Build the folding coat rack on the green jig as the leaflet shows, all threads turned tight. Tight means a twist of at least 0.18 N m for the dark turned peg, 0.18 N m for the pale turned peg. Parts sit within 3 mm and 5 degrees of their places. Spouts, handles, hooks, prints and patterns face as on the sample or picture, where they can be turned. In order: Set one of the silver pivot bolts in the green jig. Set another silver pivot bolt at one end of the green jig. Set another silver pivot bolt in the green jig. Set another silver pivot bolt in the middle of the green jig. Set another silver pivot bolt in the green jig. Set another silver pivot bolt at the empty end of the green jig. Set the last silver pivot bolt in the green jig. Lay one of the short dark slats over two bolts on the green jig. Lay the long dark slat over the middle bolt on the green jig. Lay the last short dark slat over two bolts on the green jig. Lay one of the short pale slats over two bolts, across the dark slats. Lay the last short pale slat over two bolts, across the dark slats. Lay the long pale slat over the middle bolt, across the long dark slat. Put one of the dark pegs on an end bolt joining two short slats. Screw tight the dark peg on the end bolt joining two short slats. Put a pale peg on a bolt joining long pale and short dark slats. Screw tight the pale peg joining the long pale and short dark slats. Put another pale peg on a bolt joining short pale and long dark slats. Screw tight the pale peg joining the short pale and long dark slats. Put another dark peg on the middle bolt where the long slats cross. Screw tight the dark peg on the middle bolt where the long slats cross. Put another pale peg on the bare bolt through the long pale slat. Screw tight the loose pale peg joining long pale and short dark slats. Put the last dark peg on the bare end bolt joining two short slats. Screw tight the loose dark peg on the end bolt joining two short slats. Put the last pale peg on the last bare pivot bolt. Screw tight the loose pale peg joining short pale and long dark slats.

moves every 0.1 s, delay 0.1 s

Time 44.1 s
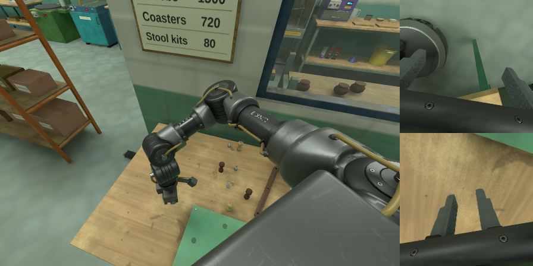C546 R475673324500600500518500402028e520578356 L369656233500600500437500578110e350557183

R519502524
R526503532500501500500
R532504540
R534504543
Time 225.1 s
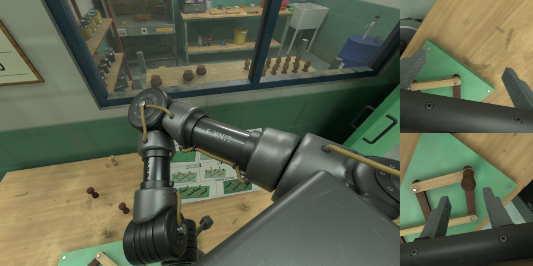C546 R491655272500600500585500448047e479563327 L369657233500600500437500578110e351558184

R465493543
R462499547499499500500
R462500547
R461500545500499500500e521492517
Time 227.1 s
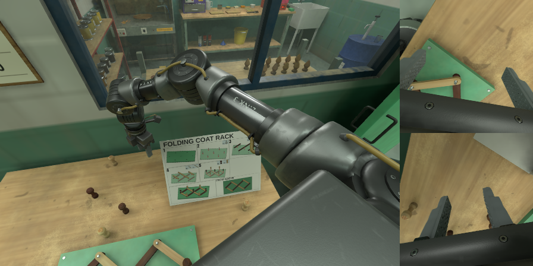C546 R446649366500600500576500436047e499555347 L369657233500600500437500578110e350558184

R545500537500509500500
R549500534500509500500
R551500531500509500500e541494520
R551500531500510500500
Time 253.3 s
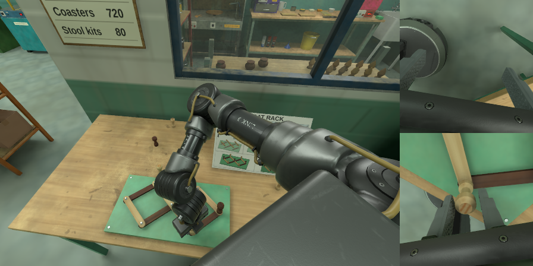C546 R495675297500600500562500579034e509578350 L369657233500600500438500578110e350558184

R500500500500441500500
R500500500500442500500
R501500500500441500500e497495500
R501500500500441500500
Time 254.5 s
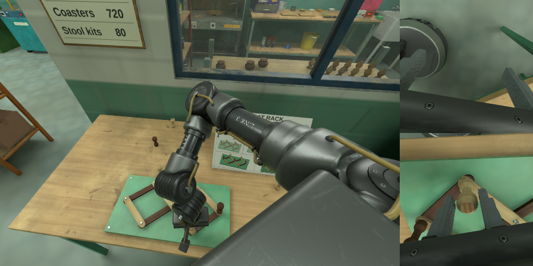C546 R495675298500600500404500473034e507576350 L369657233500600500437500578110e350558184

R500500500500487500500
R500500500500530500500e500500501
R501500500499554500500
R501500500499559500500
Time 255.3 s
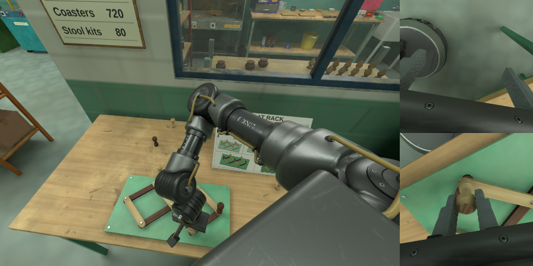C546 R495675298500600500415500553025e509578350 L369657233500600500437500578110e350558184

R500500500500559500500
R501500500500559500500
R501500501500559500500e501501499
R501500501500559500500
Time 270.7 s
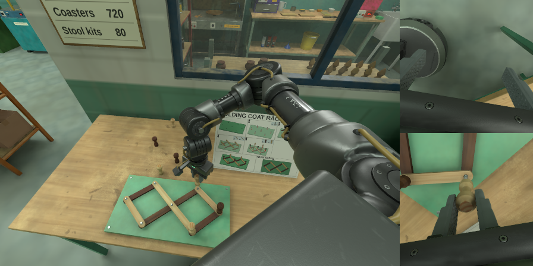C546 R500662340500600500421500562025e549568364 L369657233500600500437500578110e350558184

R501521499
R501522500500500500500
R501517500
R500511500
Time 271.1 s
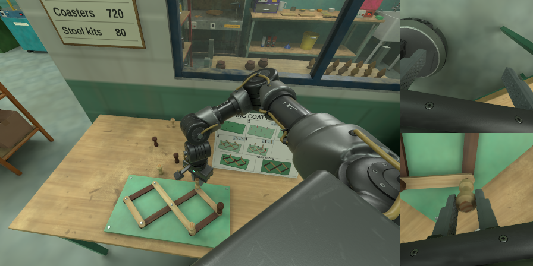C546 R500671340500600500421500562025e549575363 L369657233500600500437500578110e350558184

R500507500500500500500
R500506500
R500504500
hold
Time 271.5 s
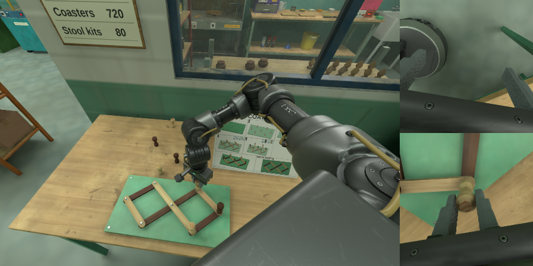C546 R500674340500600500421500562025e548576363 L369657233500600500437500578110e350558184

hold
R500502500500523500500
R500502500500546500500
R500502500500558500500e503506499
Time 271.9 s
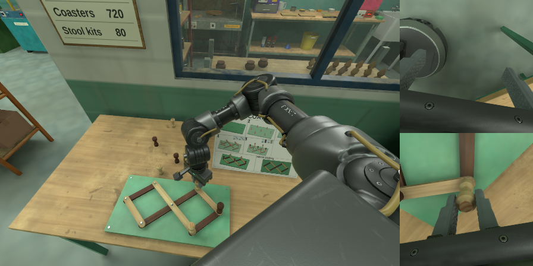C546 R500674340501600500435500576025e549577362 L369657233500600500437500578110e350558184

R500502500500560500500
R500502500500560500500
R500502500500560500500
R500502500500559500500e501503499
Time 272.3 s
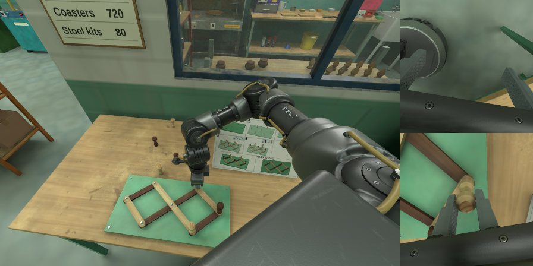C546 R500674340500600500523500597025e550580362 L369657233500600500437500578110e350558184

R501502500501559500500e498496501
R501502500501560500500
R501502501500560500500
R500502501500560500500e498499500
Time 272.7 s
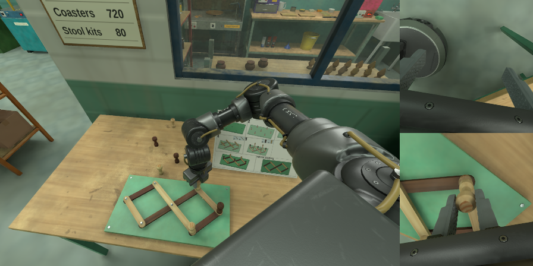C546 R500674340500600500587500548025e551581362 L369657233500600500437500578110e350558184

R501502501500559499500
R501502501500559499500
R501502501500559500500e501503499
R501502501500560500500e497496501
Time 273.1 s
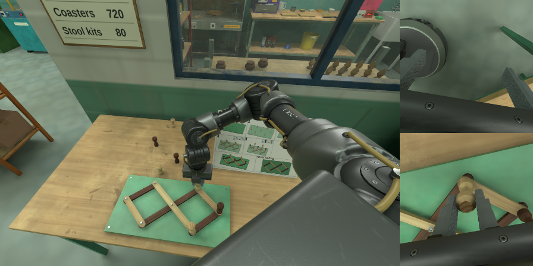C546 R500674340500600500595500468025e551581362 L369657233500600500437500578110e350558184

R501502501500560499500
R501502500500560499500
R501502500500560499500e501504499
R501502500500559500500e497497500
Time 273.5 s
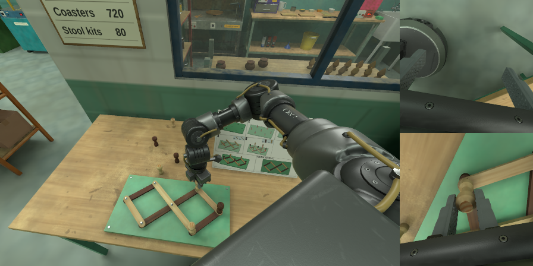C546 R500674340500600500549500413025e551581362 L369657233500600500437500578110e350558184

R501502500500559500500
R501502500500560500500e501503499
R501502500500560500500
R501502500500560500500e498497501
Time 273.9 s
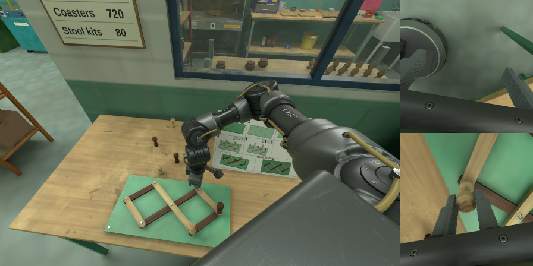C546 R500674340500600500469500405025e550581362 L369657233500600500437500578110e350558184

R501502500500556500500
R501502500499537500500
hold
hold
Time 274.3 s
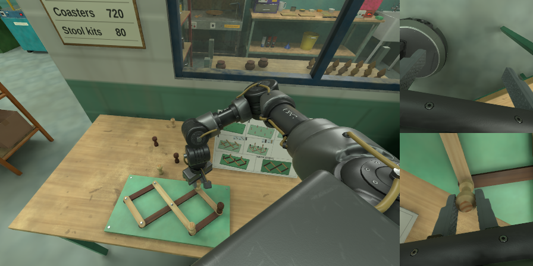C546 R500674340500600500419500442025e551580362 L369657233500600500437500578110e350558184

hold
R500500500
hold
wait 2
R501501500500478500510
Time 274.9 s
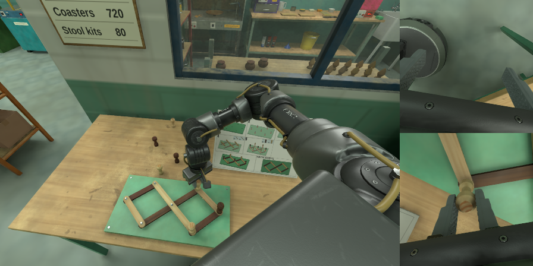C546 R500674340500600500418500442025e551581362 L369657233500600500437500578110e350558184

R501502500500455500509
R501502500500443500500
R500501500500443500500e494491502
R500500500500443500500
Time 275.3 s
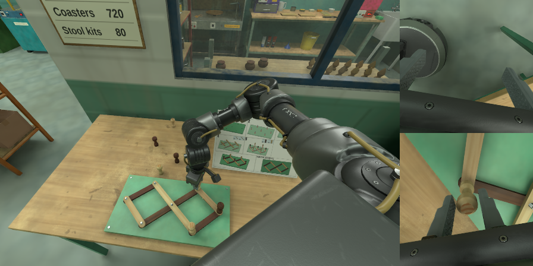C546 R500675340500600500475500403034e550579362 L369657233500600500437500578110e350558184

R500499500500442500500
R500500499500443500500
R500499500500442500500e495490502
R500500500500442500500
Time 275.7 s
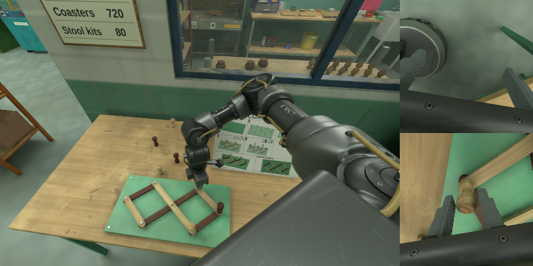C546 R500674340500600500544499410034e548576362 L369657233500600500437500578110e350558184

R500500500500443500500
R500500499500443500500
R500500500500443500500e494492501
R500500500500442500500
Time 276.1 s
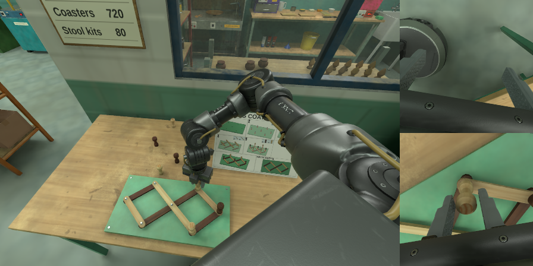C546 R500675339501600500596499471034e546574363 L369657233500600500437500578110e350558184

R500500500500443500500e494491501
R500500499499443500500
R500499500499443500500
R500500500500443500500e494490501
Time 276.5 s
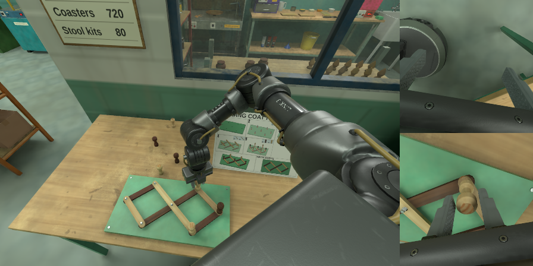C546 R500675339501600500587499549034e543570363 L369657233500600500437500578110e350558184

R500500500500443501500
R500500500500443500500e499499500
R500500500500443500500
R500500500500442500500
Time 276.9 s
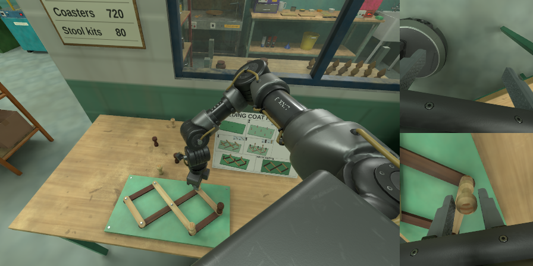C546 R500675339501600500524500597034e542567363 L369657233500600500437500578110e350558184

R501500500499442500500e501500500
R500500499499443500500
R500500500500443500500
R500500500500442500500e502503500
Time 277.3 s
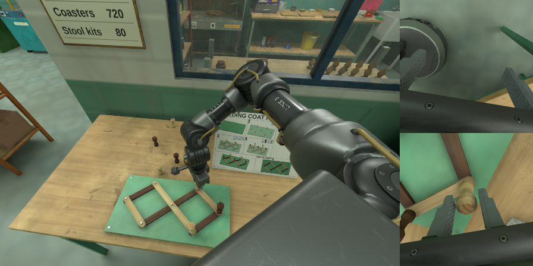C546 R500675339500600500437500578034e541567363 L369657233500600500437500578110e350558184

R500500500500443500500
R501500500500443500500
R500500500500450500466
R500500500500489500500
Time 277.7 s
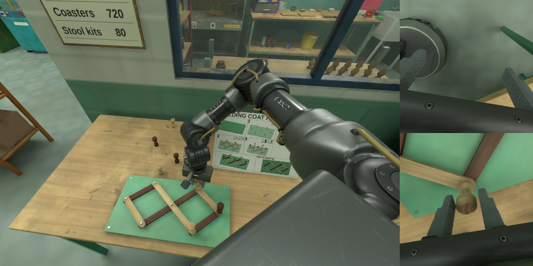C546 R500675339500600500402500519034e541567363 L369657233500600500437500578110e350558184

R500500500500531500500
R500500500500554500500
R501500500500558500500
R501500500500559500500
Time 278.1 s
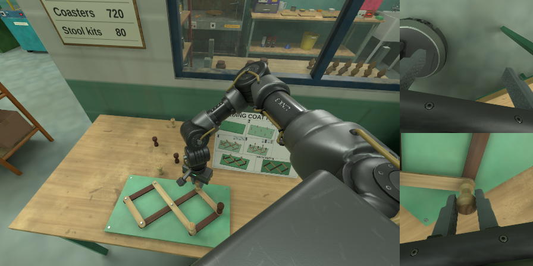C546 R500675339500600500423500564025e543570363 L369657233500600500437500578110e350558184

R501500500500559500500e506506500
R501500499500559500500
R500500499500559500500
R500500499500559500500
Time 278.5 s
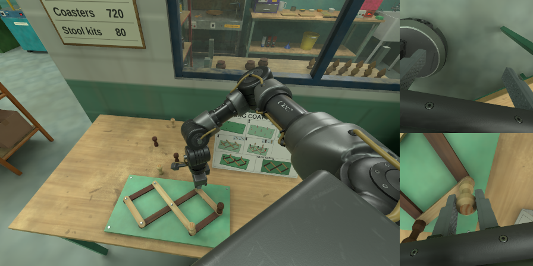C546 R500675339500600501497499600025e546573363 L369657233500600500437500578110e350558184

R500500499499559500500
R500500499499558500500e505507499
R500500499500558500500
R500500499500558500500
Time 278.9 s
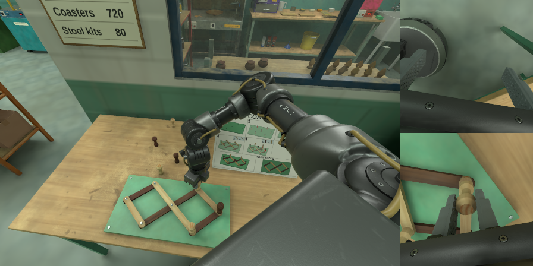C546 R500675339500600500564500577025e547576362 L369657233500600500437500578110e350558184

R500500499499559500500
R500500499499560500500e504506499
R500500499500559500500
R500500499500559500500
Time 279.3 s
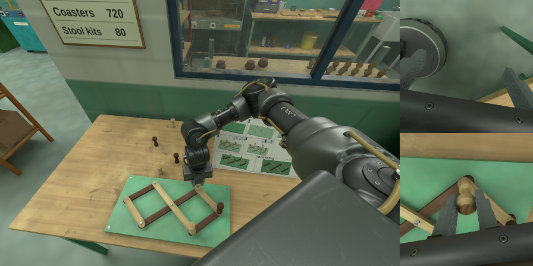C546 R500675339501600500600499504025e549579362 L369657233500600500437500578110e350558184

R500500499500558500500
R500500499500559501500e503503499
R500500499500559501500e499496501
R500500500499559501500
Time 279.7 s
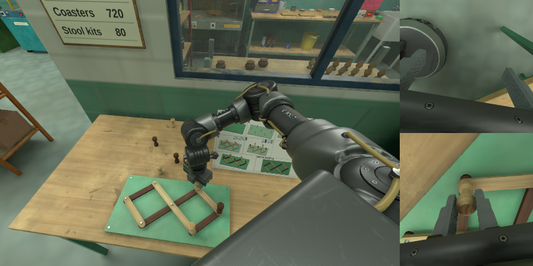C546 R500675339500600501562500421025e550581361 L369657233500600500437500578110e350558184

R499500500499558500500
R499500500500558500500e499499500
R500500500500559500500e497494501
R500500500500559500500
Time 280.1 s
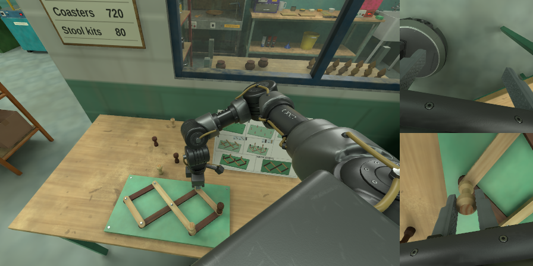C546 R500675339501600500484500401025e549580361 L369657233500600500437500578110e350558184

R500500500500555500500
R500500500500535500500
R500500500500514501500
hold
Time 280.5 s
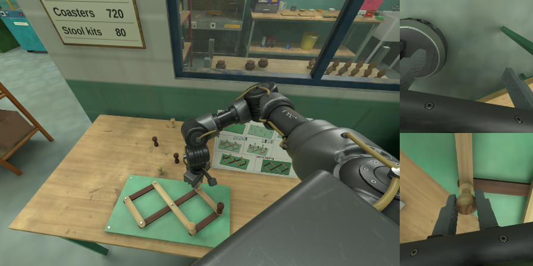C546 R500675339500600500437500422025e551582361 L369657233500600500437500578110e350558184

hold
hold
R500500500500477500510e496493502
R500500500500454500509
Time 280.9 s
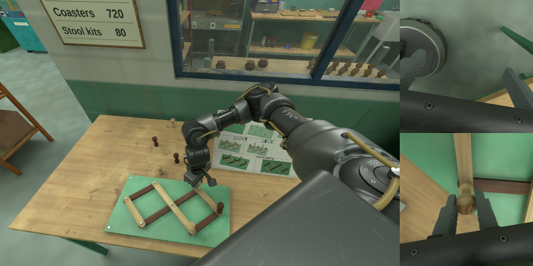C546 R500675339500600500439500421025e551582361 L369657233500600500437500578110e350558184

R500500500500442500500
R500500500500441500500
R500499500500442500500
R500499500500442500500e495491502
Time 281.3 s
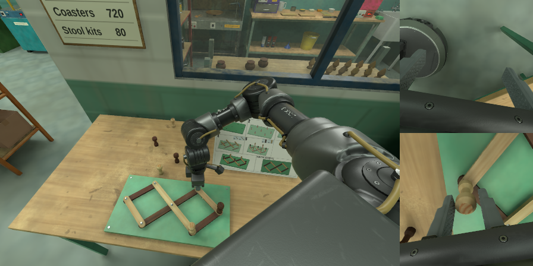C546 R500675339500600500524500403034e549579362 L369657233500600500437500578110e350558184

R500500500500441500500
R501500500500441500500
R500500500500441500500e495490502
R500500500500441500500
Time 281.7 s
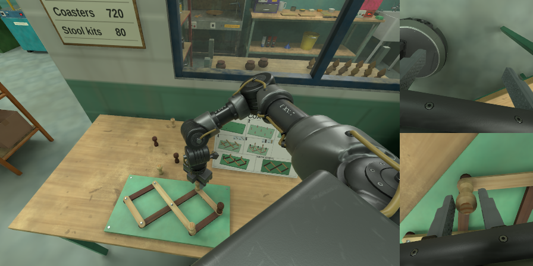C546 R500675339501600500583499444034e547576362 L369657233500600500437500578110e350558184

R500500500500442500500
R501500499500441500500
R500500500500441500500e494491501
R501500500500441500500
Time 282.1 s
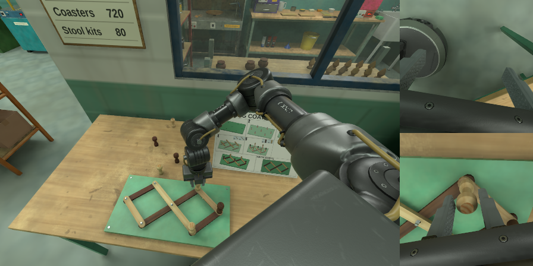C546 R500675339501600500597499523034e545573363 L369657233500600500437500578110e350558184

R500500500499442500500
R500499500499442500500
R500499500500441500500e493489501
R500500500500442500500
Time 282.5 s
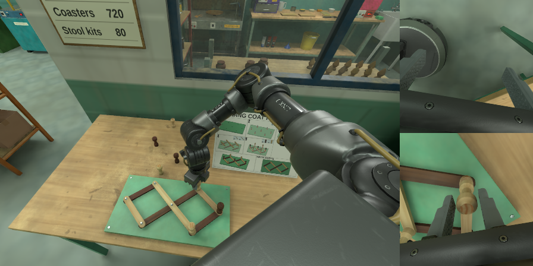C546 R500675339501600500548500588034e543570363 L369657233500600500437500578110e350558184

R500500500500442500500e499499500
R500500500499441500500
R501500500499441500500
R500500500500441500500e501502500
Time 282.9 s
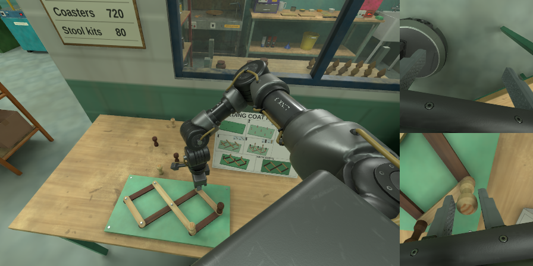C546 R500675339501600500467500595034e541568363 L369657233500600500437500578110e350558184

R500500499500442500500
R500500500500442500500
R500500501500441500500
R500500500499449500466
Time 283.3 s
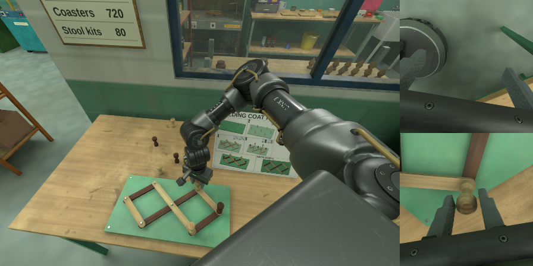C546 R500675339501600500408500540034e541567363 L369657233500600500437500578110e350558184

R500500500499488500500
R500499500500530500500
R501500500500554500500e506507500
R501500500500558500500
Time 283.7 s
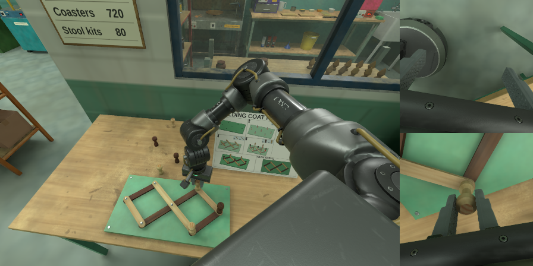C546 R500675339501600500408501539025e541567363 L369657233500600500437500578110e350558184

R501500500500559500500
R501500499501559500500
R501500499500559500500
R500500499500559500500e504507499
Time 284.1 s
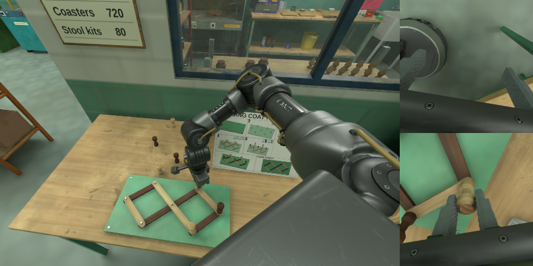C546 R500674339500600501467500594025e544570363 L369657233500600500437500578110e350558184

R500500500499559500500
R500500499499559500500
R500500499500559500500
R500500499500558500500e503507499
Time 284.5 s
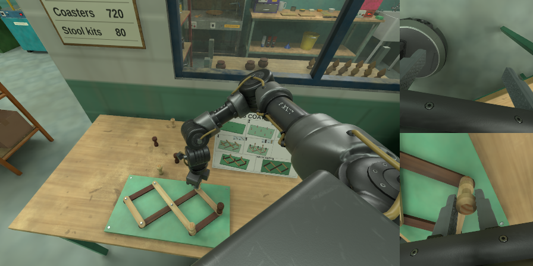C546 R500675339500600500557499582025e547575362 L369657233500600500437500578110e350558184

R500500499499558500500
R500500499499559500500
R500500499500559500500
R500500499500558500500
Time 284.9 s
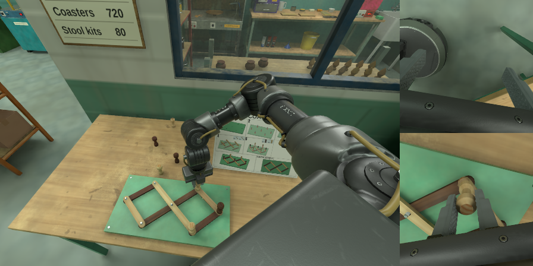C546 R500675339501600501599499513025e548578362 L369657233500600500437500578110e350558184

R500500499499558500500e504505499
R500500499499560500500
R500500499500559500500
R500500499500559500500
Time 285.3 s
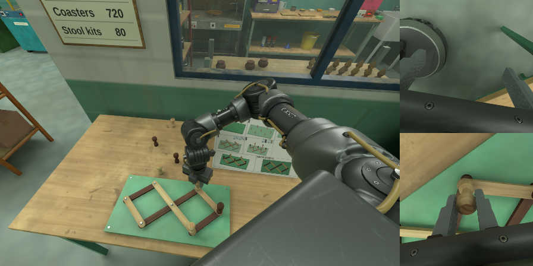C546 R500675339501600500576500435025e550581361 L369657233500600500437500578110e350558184

R500500500500558500500e500497501
R500500500500559500500
R500500500500559500500e500500500
R500500499500559500500e502504499
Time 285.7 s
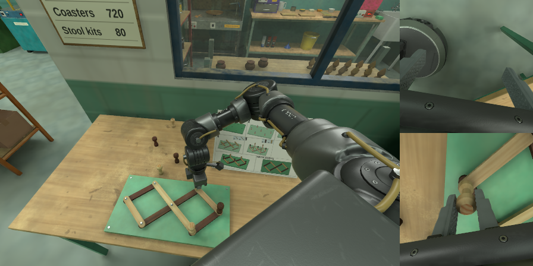C546 R500675339501600500504500400025e550581361 L369657233500600500437500578110e350558184

R500500500500559500500e499497501
R500500500500555500500
R500500500500536500500
hold
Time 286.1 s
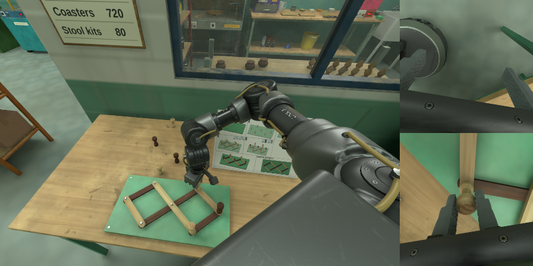C546 R500675339501600500440500420025e550581361 L369657233500600500437500578110e350558184

hold
R500500500500500500500
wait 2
R500500500500477500510e498493502
R500500500500454500509
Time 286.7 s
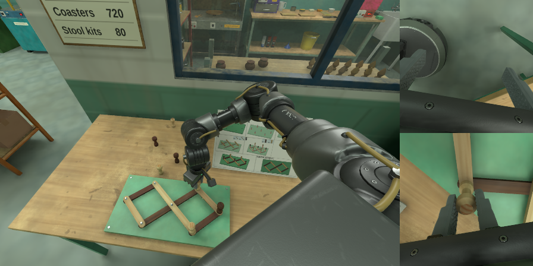C546 R500675339501600500438500422025e550582361 L369657233500600500437500578110e350558184

R500500500500442500500
R500500499500442500500
R501500500499441500500e496491502
R501500500499441500500
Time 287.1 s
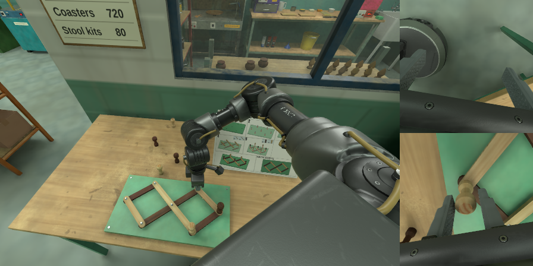C546 R500675339500600500523500403034e548578362 L369657233500600500437500578110e350558184

R501500500500441500500
R500500500500442500500e496491502
R500500500500441500500
R499499500500441500500
